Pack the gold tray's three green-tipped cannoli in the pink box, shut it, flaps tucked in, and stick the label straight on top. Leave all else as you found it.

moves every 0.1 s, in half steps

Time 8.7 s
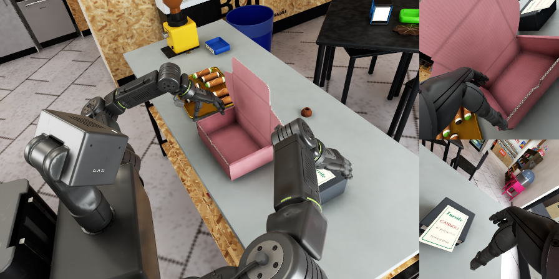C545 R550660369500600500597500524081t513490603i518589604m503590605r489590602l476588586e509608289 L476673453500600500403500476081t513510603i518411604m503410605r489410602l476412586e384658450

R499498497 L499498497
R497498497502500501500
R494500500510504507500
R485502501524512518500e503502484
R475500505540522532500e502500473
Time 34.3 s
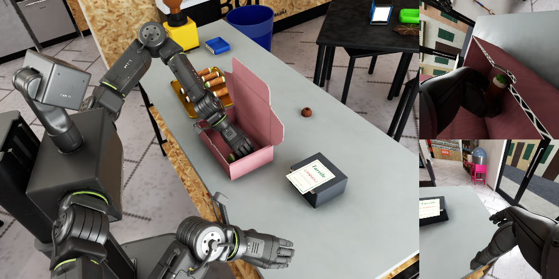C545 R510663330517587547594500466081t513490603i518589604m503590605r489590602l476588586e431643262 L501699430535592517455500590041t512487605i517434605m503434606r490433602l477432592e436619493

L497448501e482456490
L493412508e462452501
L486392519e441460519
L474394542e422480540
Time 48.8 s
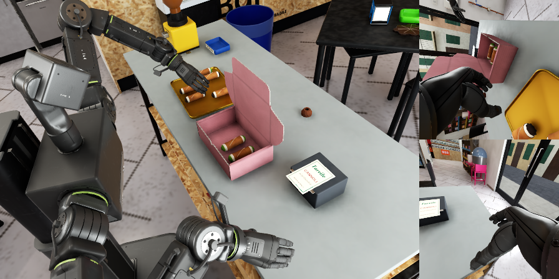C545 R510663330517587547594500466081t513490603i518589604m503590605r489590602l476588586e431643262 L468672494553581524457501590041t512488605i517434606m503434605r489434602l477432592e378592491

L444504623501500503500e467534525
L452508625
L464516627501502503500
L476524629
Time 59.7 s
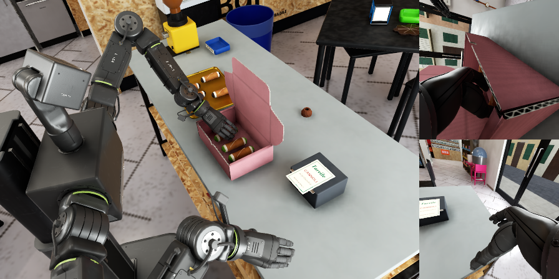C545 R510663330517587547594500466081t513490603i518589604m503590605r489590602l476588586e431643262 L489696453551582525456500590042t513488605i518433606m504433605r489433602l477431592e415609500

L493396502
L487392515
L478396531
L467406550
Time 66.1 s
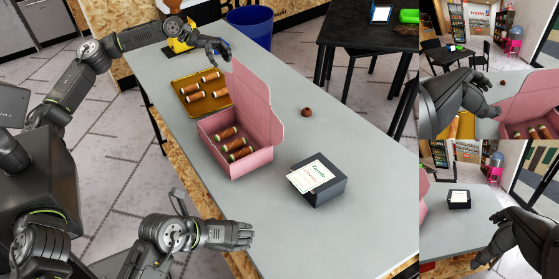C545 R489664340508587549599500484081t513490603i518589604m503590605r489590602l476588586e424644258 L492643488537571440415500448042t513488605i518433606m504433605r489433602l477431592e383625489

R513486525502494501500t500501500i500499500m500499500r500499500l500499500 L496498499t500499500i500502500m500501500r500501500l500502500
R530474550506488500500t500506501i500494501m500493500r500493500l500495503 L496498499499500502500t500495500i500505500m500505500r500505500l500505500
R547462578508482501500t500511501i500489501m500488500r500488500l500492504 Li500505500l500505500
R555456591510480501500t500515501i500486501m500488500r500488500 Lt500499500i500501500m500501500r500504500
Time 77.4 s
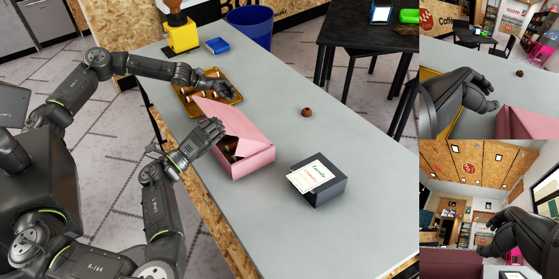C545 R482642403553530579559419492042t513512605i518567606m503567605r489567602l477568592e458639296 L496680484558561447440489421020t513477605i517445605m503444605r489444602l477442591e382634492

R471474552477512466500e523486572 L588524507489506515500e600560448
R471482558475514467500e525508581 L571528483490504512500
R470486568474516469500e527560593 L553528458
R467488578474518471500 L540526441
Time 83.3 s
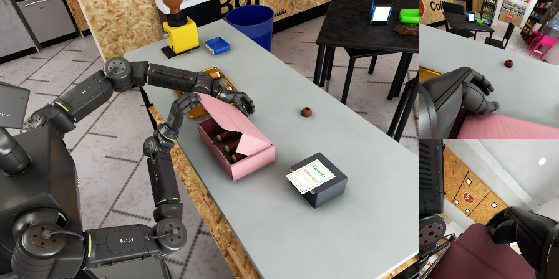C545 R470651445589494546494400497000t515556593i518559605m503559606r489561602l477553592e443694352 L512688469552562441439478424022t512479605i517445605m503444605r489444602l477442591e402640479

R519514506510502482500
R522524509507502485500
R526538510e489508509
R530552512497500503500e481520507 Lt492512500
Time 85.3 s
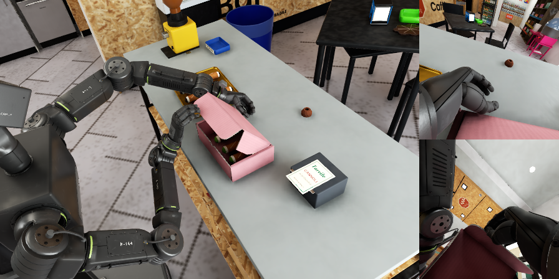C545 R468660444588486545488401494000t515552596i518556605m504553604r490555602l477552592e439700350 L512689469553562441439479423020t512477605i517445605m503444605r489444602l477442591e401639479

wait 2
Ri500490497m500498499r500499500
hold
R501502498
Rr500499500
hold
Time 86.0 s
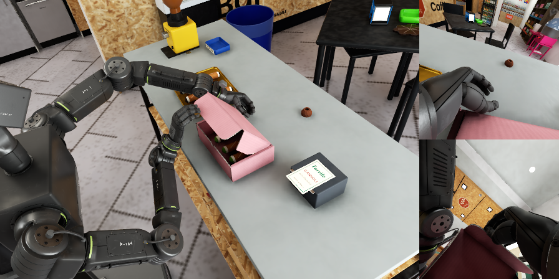C545 R468661444588486545487401494000t515552596i518556605m504553604r490553602l477552592e439700350 L512689469553562441439479423020t512477605i517445605m503444605r489444602l477442591e401639479

hold
R497492497
R495486494t499491504i499493498m500501500r499502500l499502500
R494480494t498476507i499501499m500506501r499507501l499508501
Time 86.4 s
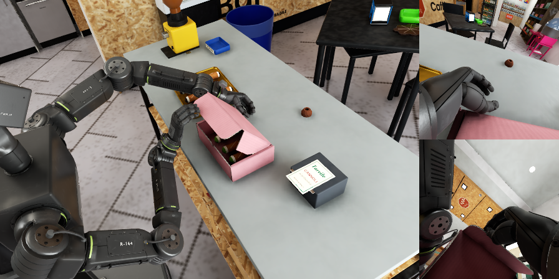C545 R467659444588486545488401494000t514549598i518554605m504553604r490554602l477553592e439700350 L512690469553562441439479423020t512477605i517445605m503444605r489444602l477442591e401639479

R494480494t498466508i499508500m500511502r500510501l499512500
R492480493499500502500t499467506i500510501m500510501r500509500l500510500
R492482491499500504500t499472503l501507499
R492486491498498506500t499478500
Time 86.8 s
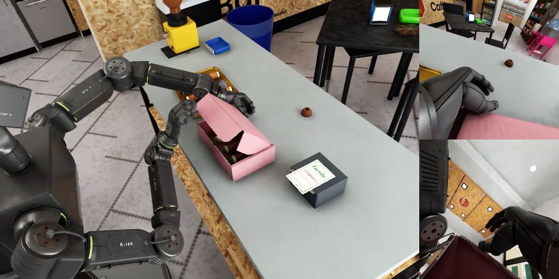C545 R466656443588488545489401494033t514518604i518563606m504563605r490564602l477565592e439699350 L512689469553562441439479423020t512477605i517445605m503444605r489444602l477442591e402639479

R494488492496498505500t499483499
R494490494496498505500
R494490494496500505500t498493500
R494490494498500506500t498496500
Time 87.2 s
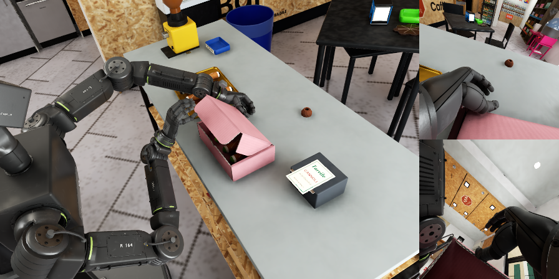C545 R465655442588492546493400497044t513507604i518563606m504564605r489564602l477566591e439700349 L512690469552562441439479423020t512477605i517445605m503444605r489444602l477442591e402639479

R494490494498500506500t498499501
Rt498501500
Rt499502501
Rt499503500
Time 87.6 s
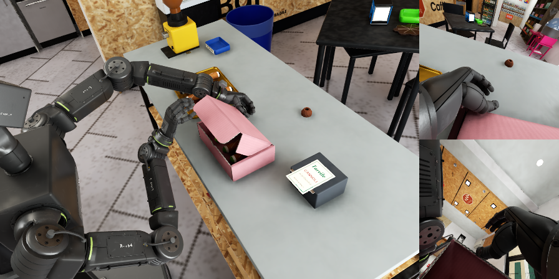C545 R464654442588494547495400497041t512510604i518563606m504564605r489564602l477566591e439700349 L512689469553562441439479423020t512477605i517445605m503444605r489444602l477442591e402639479

R499500497500500500500t499503500
Rt499502500
Rt499502500
hold
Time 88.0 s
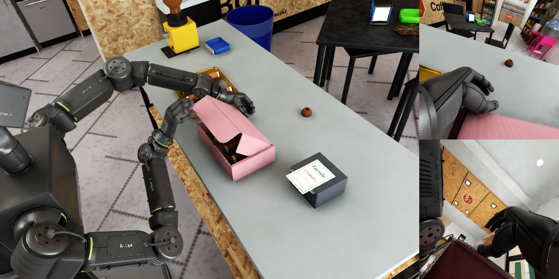C545 R464654442588495547495400498037t512514604i518563606m504564605r489564602l477566591e439700349 L512689469553562441439479423020t512477605i517445605m503444605r489444602l477442591e402639479

Rt500500501
R497498495t500496501i500503500m500503501r500503500l500503500
R492498493m500503501
R488500492t500495500m500502500
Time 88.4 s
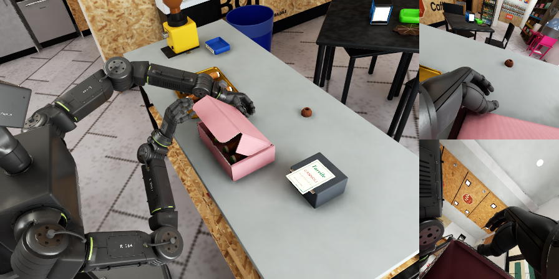C545 R464654441588495547495400498039t512514605i518565606m503566606r489566602l477568591e439701349 L512690469552562441439479423020t512477605i517445605m503444605r489444602l477442591e402639479

R484500491t500495500
R486500491t501498500
R490500493t501501500
hold
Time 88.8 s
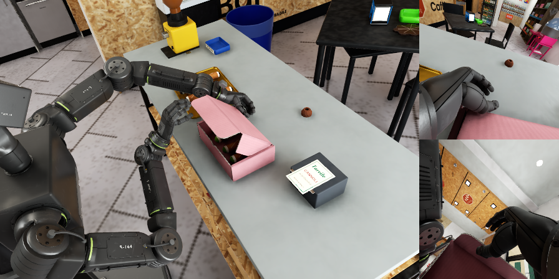C545 R462654440588495547495400498043t513511605i518566606m503566605r489567602l477569591e438702348 L512689469553562441439479423020t512477605i517445605m503444605r489444602l477442591e401639479

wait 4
R499496496
hold
hold
hold
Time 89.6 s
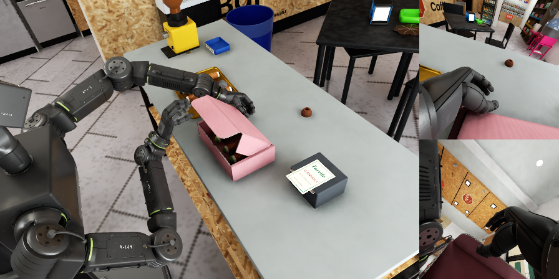C545 R462654440588495547495400498042t513512605i518566606m503566605r489567602l477569591e438702348 L512690469553562441439479423020t512477605i517445605m503444605r489444602l477442591e401639479

R509502505t500503500i500497500m500498500r500498500l500497500e507490504 L497498495
R522504511t500505500i500494500m500495500r500495500l500494500 L497498495500498500500
R531504514l500494500
R533504515t500505500i500494500m500495500r500495500l500494500 L497498497
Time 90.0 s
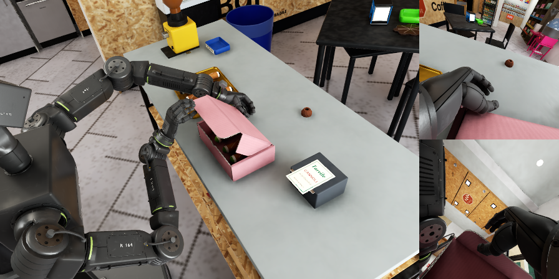C545 R466655442588494546495400497033t513516605i518561606m504562605r489563602l477563591e439700349 L512689469553562442440479423019t512477605i517445605m503444605r489444602l477442591e402639479

R531504514t500506500i500494500m500495500r500495500l500494500
R527504513t500506500i500494500m500495500r500495500l500494500
R519502506t500506500i500494500m500495500r500496500l500495500
Rt500506500i500494500m500495500r500496500l500495500
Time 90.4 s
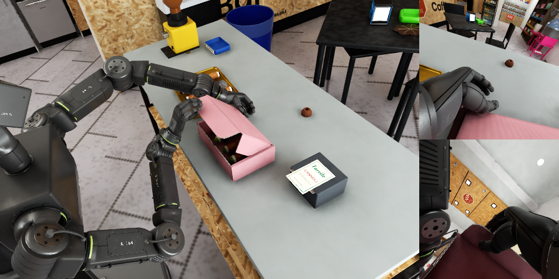C545 R470655445588494547495400497021t513522605i518554606m504557605r489557602l477557591e440698351 L512689469553562442440479423019t513477605i517445605m503444605r489444602l477442591e401639479

Rt500506500i500494500m500495500r500496500l500495500
R499498497t500506500i500493500m500495500r500496500l500495500
Rt500506500i500493500m500495500r500496500l500495500 Lt500501499
Rt500507499i500493499m500495500r500496500l500495500
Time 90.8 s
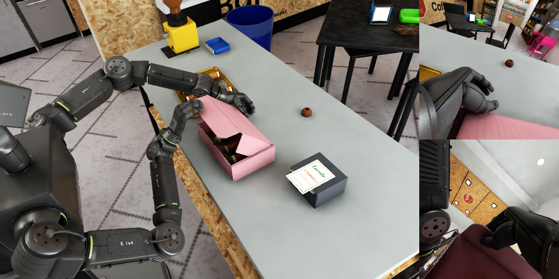C545 R471656445588495547495400498006t513529605i518546606m504550605r489552602l476550591e440698351 L512689469553562442440479423019t513476604i517445605m503444605r489444602l477442591e401639479

Rt500507499m500495500r500496500l500495500
Rm500495500r500496500l501495500 L497498495
Rt500501500i500499500m500495500r500495500
Rt500505498i499496499m500499499r500492500l500496500 Lt500501501
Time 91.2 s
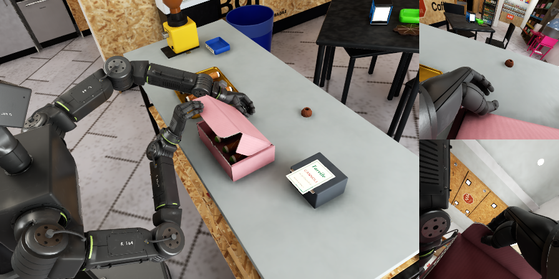C545 R471655445588494547495400498001t513531605i518544606m503545606r489547602l477546592e440698351 L512689469553562442440479423019t513476604i517445605m503444605r489444602l477442591e401639479

Rt501513495i499492497m500499498r500492500l500499500
Rt502521491i499489495m500498497r500494500
Rt503522491m500497498r501497499l501498499 Lt500501500
Rr501495498l501498499 Lt500501500
R501496498503500497500t502520491
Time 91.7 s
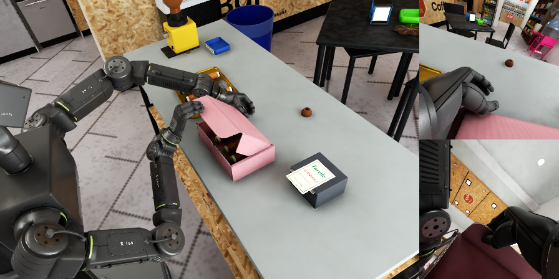C545 R471656445588495546495400498000t513532605i518543605m503544604r489543603l476545592e440698351 L512689469553562442440479423020t513477604i517445605m503444605r489444602l477442591e401639479

R506496502505500491500
R511498504509500486500l501499500
R515504507510500482500 L497498497
R517514507
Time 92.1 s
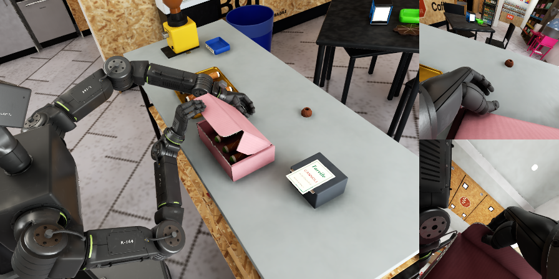C545 R472655446588486546488401494000t513533604i519543605m503544604r489543603l477545592e441697352 L512689469553562442440479423020t513477604i517445605m503444605r489444602l477442591e401639479

R517528507503500497500 Lt499500500
R515530505499500504500t502519492i498489495r502494497l500499500 Lt499500500
R510522503498500506500
hold
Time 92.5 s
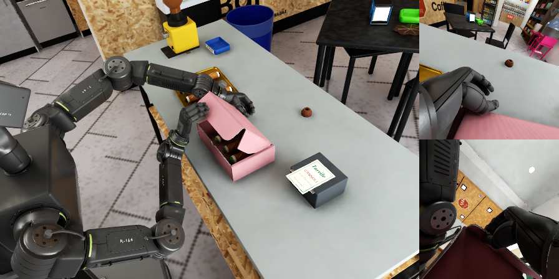C545 R474659447588484546486401493000t513533604i518544605m503544604r489543603l477544592e441697353 L512689469553562442440479423019t513476604i517445605m503444605r489444602l477442591e401639479

hold
Rr500495497l500499499 Lt499502500
hold
R504506499t501510497i499494498m500499500r500497499
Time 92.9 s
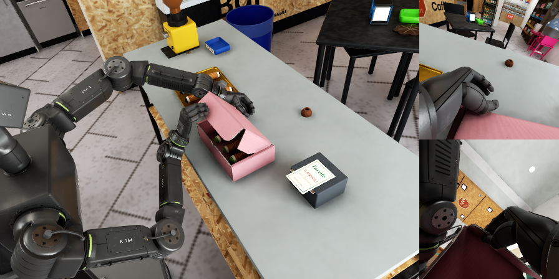C545 R474659447588485546487401493000t513533604i518544606m503545604r489543602l477543591e441697353 L512689469553562442440479423019t513476604i517445605m503444605r489444602l477442591e402639479

R504508499499498502500t500499500i500499500m500499500r501500501l500501501 Lt498503501
R505510497499498504500i500501500m500501500r501501500l500502501
R507514498t500498500i500501500m500501500r500501500l500503501
R506516500498500508500i500501499m500502499r500502499l500503500 Lt498502500
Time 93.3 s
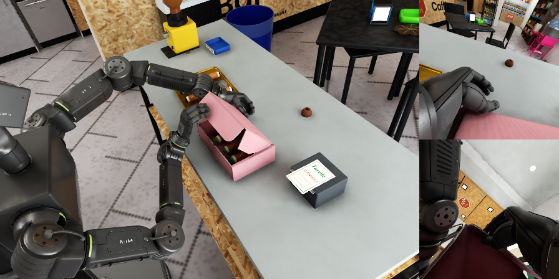C545 R475661447587486546488401493004t513530605i518547606m503547605r489546603l477545592e441697352 L512689469553562442440479423020t513478605i517445605m503444605r489444602l477442591e401639479

R506520500495500509500t500498499i500501499m500502499r500502500l500504500
R506522502494500511500t500492500i500509499m500509500r501507499l500511500 Lt498501499
R506524500494500511500t500484499i500515498m500514500r501516499l499515500
R508522502494500511500t500481500i499521497m501520500r501519498l500517500
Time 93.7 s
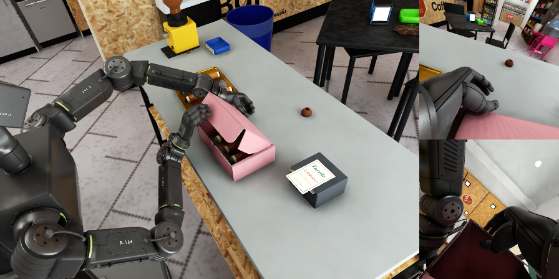C545 R475665447588492547493400496027t512520604i518560605m503560604r490558603l477558592e439698352 L512689469553562442440479423019t513476604i517445605m503444605r489444602l477442591e401639479

R508522501494500511500t500482500i499524496m501524499r501522497l498519500
R508520502494500513500t500489500i499520497m501521498r502518497l501512500
R508520502493500515500i499513498m501515498r501515497
R508518502493500517500i500505500l501502499
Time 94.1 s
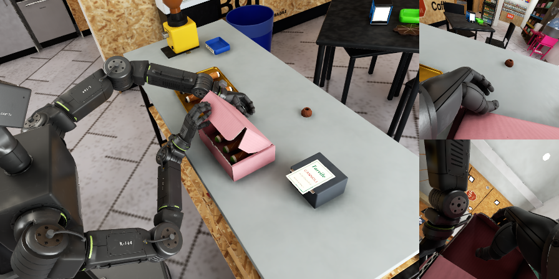C545 R477668448589500547500400500065t512506604i517584602m504585603r491582599l477575592e438700352 L512689469553562442440478423019t513476604i517445605m503444605r489444602l477442591e401639479

R508516502491500516500i500500501m500501500r500506499
R506512500491498514500i501496502m500496501r500502500
R504510499493498515500i501492503m499494502r499495502l501499501
R499506497492500518500i501489503m499491502r498491503l501498501e501502498 Lt497503500
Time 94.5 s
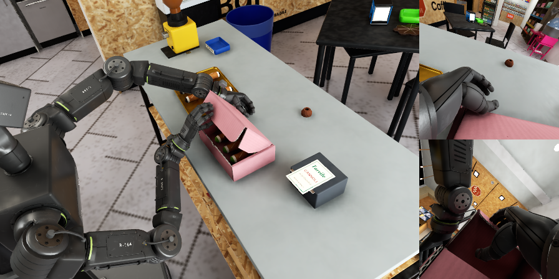C545 R477670448588508547507400504067t512506604i517585603m504586603r491584599l477575591e438701351 L512689469552562442440478423019t513476604i517445605m503444605r489444602l477442591e401639479

R490498493488502524500i501487503m499489503r499490503l501500500
R477490486485502529500i501487502m499487502r499493502
R469480480483500534500i501488501m499487501r500496501
R467474477480496536500i500490500m499489500l499502499 Lt497504501
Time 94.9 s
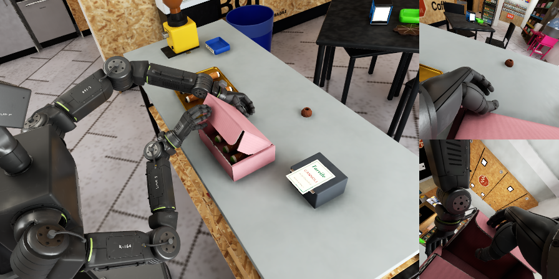C545 R473669446585528545525404513055t512506604i518572605m503575605r490574602l478572592e436702351 L512689469553562442440478423019t513476604i517445605m503444605r489444602l477442591e401639479

R473470479481490532500i500493500m500491500
R481464481483484528500
R487456481483480528500i500498500m500497500
R490448484480478529500i499500500m500501500
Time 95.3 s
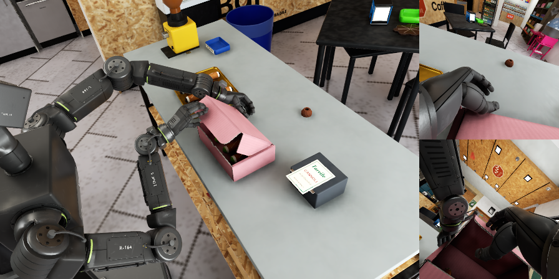C545 R470663443573549548541413527050t512506604i518567605m503569605r490573602l478572592e438701350 L512689469553562442440479423022t511479605i517445605m503444605r489444602l477442591e401639479

R493442489478476529500i499502500m500504500e541450509 Lt499500499
R495436496478474529500i500504500
R499434502479474527500i500504500
R501436504479476525500i500503500e541428522 Lt500499500
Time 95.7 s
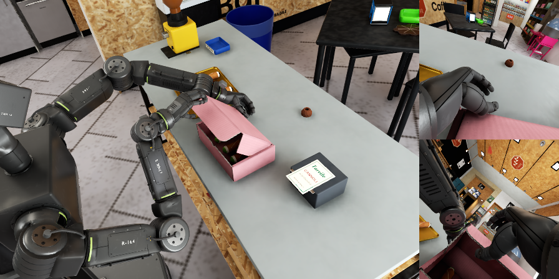C545 R469653443556567550549425545053t512506604i518571605m503572605r490573602l478572592e445691353 L512689469553562442440479423021t511478604i517445605m503444605r489444602l477442591e401639479

R503444505483480520500i500502500e543424510
R501460503489486515500e537436501
R501478498 Lt501499500
hold
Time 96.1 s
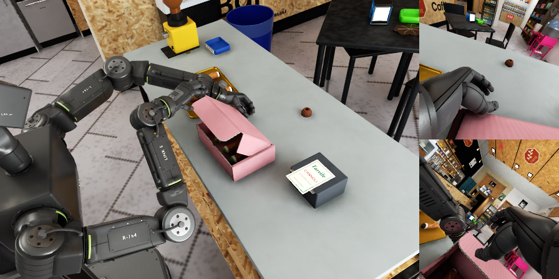C545 R469647444546574549551433554054t512506604i517572605m503573605r490573602l477573592e451680355 L512689469553562442440479423021t511478604i517445605m503444605r489444602l477442591e401639479

hold
R499498497
hold
R511496504497496501500e511484493
R533494515492488506500e527456481
R548500521489484509500e535436475
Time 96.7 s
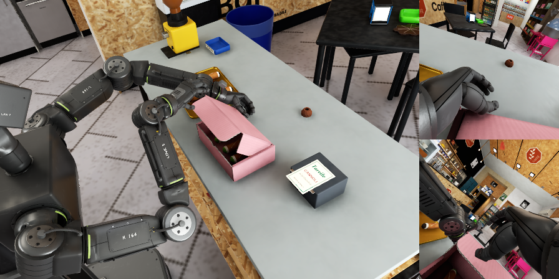C545 R471646445544576549550435557054t512506604i518572605m503573605r490573602l477573592e453677354 L512689469553562442440479423020t512477604i517445605m503444605r489444602l477442591e401639479

R548512521488484511500e531440474
R535526515488490511500e522456478
R518536508488494511500e517466480
R507542504489498509500e512476481
